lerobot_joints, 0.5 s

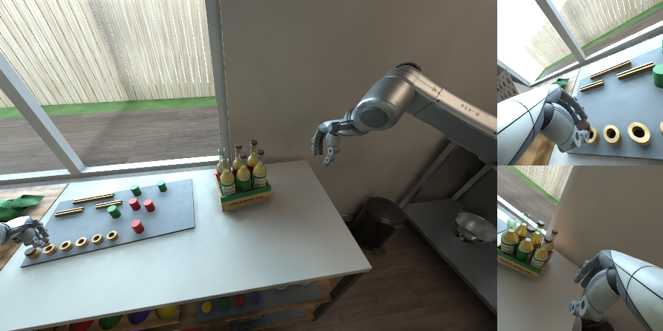R joints 60 66 -37 110 -114 82 -138, 604 -218 1132, 0 0 -100, 98 18 0, 35, tips 14 25 134, 26 76 136, 7 77 135, -11 44 71. L joints -8 95 -38 102 23 -35 102, 454 704 880, 3 2 -100, -74 -67 -4, 19, tips 16 -34 134, 27 -68 135, 6 -69 135, -11 -44 64. Torso joints 779. Base. Camera 139 3 1487, 76 1 -65, 1 -100 0
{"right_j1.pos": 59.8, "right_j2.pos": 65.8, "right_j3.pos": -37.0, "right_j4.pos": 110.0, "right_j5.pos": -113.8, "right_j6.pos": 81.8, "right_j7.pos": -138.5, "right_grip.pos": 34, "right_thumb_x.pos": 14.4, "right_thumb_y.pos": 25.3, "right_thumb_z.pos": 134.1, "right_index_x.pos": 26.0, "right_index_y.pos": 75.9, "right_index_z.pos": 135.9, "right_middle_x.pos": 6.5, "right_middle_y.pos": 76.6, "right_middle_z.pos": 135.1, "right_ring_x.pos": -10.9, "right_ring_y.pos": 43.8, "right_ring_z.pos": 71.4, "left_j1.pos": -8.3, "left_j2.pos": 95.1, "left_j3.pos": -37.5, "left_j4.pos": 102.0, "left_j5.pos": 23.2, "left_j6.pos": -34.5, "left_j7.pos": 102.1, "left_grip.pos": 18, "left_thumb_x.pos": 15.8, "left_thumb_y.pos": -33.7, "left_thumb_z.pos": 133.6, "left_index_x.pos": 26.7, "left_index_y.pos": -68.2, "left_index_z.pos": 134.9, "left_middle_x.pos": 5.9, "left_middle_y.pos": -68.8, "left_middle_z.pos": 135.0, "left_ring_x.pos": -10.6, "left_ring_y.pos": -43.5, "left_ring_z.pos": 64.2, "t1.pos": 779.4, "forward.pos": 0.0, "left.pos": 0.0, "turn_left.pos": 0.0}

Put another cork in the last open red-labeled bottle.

{"right_j1.pos": 59.8, "right_j2.pos": 65.8, "right_j3.pos": -37.0, "right_j4.pos": 110.0, "right_j5.pos": -113.8, "right_j6.pos": 81.9, "right_j7.pos": -138.5, "right_grip.pos": 34, "right_thumb_x.pos": 14.1, "right_thumb_y.pos": 25.4, "right_thumb_z.pos": 134.0, "right_index_x.pos": 26.0, "right_index_y.pos": 76.0, "right_index_z.pos": 135.9, "right_middle_x.pos": 6.5, "right_middle_y.pos": 77.3, "right_middle_z.pos": 135.1, "right_ring_x.pos": -10.9, "right_ring_y.pos": 43.7, "right_ring_z.pos": 71.5, "left_j1.pos": 1.4, "left_j2.pos": 96.1, "left_j3.pos": -37.5, "left_j4.pos": 114.8, "left_j5.pos": 28.9, "left_j6.pos": -45.0, "left_j7.pos": 93.8, "left_grip.pos": 4, "left_thumb_x.pos": 18.6, "left_thumb_y.pos": -61.9, "left_thumb_z.pos": 122.8, "left_index_x.pos": 23.8, "left_index_y.pos": -54.9, "left_index_z.pos": 130.3, "left_middle_x.pos": 5.8, "left_middle_y.pos": -54.9, "left_middle_z.pos": 129.1, "left_ring_x.pos": -10.6, "left_ring_y.pos": -44.9, "left_ring_z.pos": 61.2, "t1.pos": 779.3, "forward.pos": 0.1, "left.pos": -0.2, "turn_left.pos": 0.0}
